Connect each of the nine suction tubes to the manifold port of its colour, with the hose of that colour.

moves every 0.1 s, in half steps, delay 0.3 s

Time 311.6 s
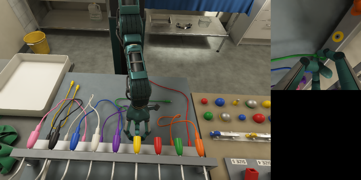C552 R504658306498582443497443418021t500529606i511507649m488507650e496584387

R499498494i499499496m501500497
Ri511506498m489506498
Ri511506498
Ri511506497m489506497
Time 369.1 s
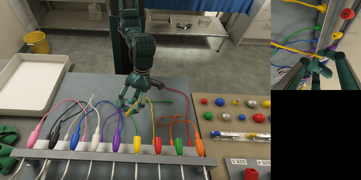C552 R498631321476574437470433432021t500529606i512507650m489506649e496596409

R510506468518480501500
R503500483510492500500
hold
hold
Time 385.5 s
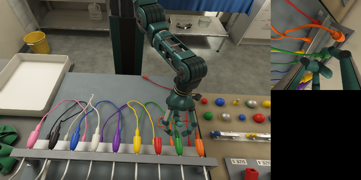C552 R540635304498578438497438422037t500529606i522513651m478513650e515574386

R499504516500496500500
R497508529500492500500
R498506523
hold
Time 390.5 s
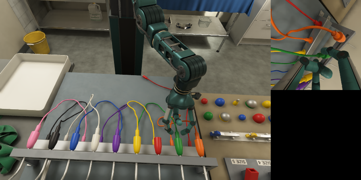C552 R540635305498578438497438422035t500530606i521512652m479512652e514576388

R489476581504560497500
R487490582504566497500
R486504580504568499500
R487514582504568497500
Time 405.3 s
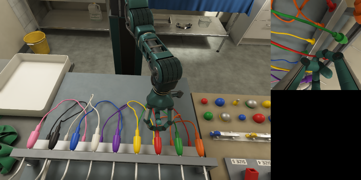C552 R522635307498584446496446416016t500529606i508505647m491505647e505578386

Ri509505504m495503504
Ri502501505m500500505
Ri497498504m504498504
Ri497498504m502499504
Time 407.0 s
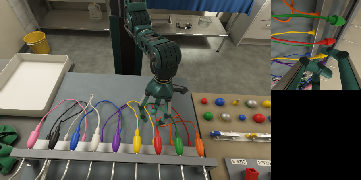C552 R517627312481583447463444426035t500530606i521512652m479512652e504583391

R457486520501560486500
R459488518499560486500
R458490516497562486500
R458492514495562487500
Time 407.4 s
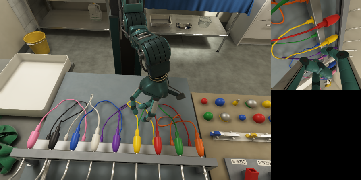C552 R507625316469587462427452451035t500529606i521512652m479512652e500584392

R460494514494562487500
R459496512492560489500
R459496512490558490500
R465498510490552492500
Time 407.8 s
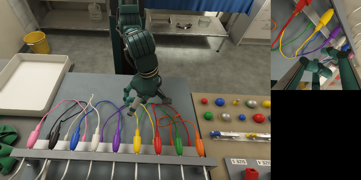C552 R498622320464590476408461490035t500529606i521512652m479512652e495586393

R473498507491542496500
R484500503496522499500
hold
R500500500500500500500
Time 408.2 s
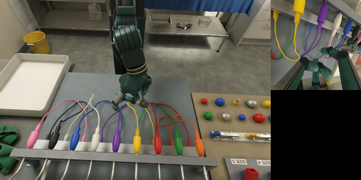C552 R489622323463592486411469533035t500529606i521512652m479512652e491589397

hold
R501498506501500504500
R501494526507498517500
R502492553514494532500
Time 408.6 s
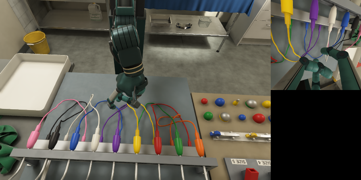C552 R487622323463592488414471542035t500529606i521512652m479512652e491590398

R504496575519492547500
R504500589519490560500
R503506591518490564500
R499512586514492563500
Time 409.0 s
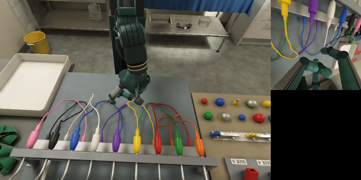C552 R487621329452587492418459539035t500530606i521512652m479512652e494591400

R499512573510492557500
R498510557506494546500
R498506533503498526500
hold
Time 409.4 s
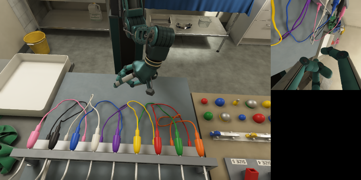C552 R487621348419558496443422526035t500529606i521512652m479512652e502597413

hold
hold
hold
hold
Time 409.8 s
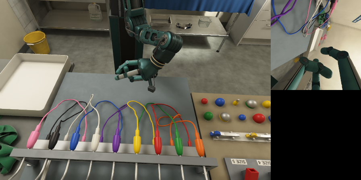C552 R486622356408539495461411523035t500530606i521512652m479512652e503600420

hold
hold
hold
hold
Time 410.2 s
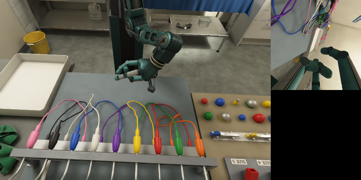C552 R486622356408539496461411523035t500529606i521512652m479512652e503600420

hold
hold
hold
hold
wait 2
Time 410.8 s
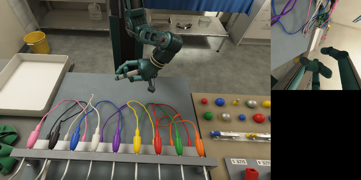C552 R486622356408539496461411523035t500529606i521512652m479512652e503600420

hold
hold
hold
hold
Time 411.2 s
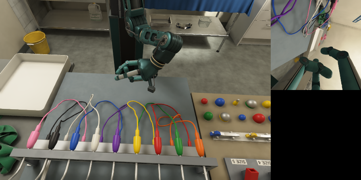C552 R486622356408539496461411523035t500530606i521512652m479512652e503600420

done
